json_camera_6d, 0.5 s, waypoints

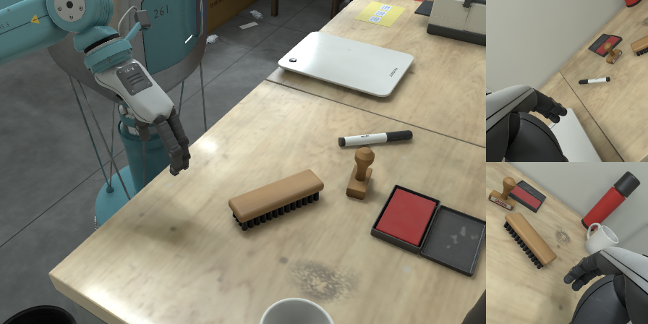R -122 -21 691, 6 73 68, 66 48 -57, 79, tips 15 0 124, 21 93 125, 4 94 125. L 38 -352 887, 2 75 66, -85 -34 41, 96, tips 15 12 123, 21 -106 124, 4 -106 125. Camera 536, -1 -75 -66
{"right": {"position": [-0.122, -0.021, 0.691], "rotation": [0.746, -0.485, 0.456, 0.663, 0.482, -0.573], "gripper": 0.079, "thumb": [0.015, 0.000, 0.124], "index": [0.021, 0.093, 0.125], "middle": [0.004, 0.094, 0.125]}, "left": {"position": [0.038, -0.352, 0.887], "rotation": [-0.532, 0.563, -0.633, -0.847, -0.340, 0.409], "gripper": 0.096, "thumb": [0.015, 0.012, 0.123], "index": [0.021, -0.106, 0.124], "middle": [0.004, -0.106, 0.125]}}

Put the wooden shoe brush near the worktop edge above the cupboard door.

{"right": {"position": [0.052, 0.016, 0.680], "rotation": [0.876, -0.395, 0.276, 0.470, 0.573, -0.671], "gripper": 0.079, "thumb": [0.015, 0.000, 0.124], "index": [0.021, 0.093, 0.125], "middle": [0.004, 0.094, 0.125]}, "left": {"position": [0.038, -0.352, 0.887], "rotation": [-0.532, 0.563, -0.633, -0.847, -0.341, 0.408], "gripper": 0.096, "thumb": [0.015, 0.012, 0.123], "index": [0.021, -0.106, 0.124], "middle": [0.004, -0.106, 0.125]}}
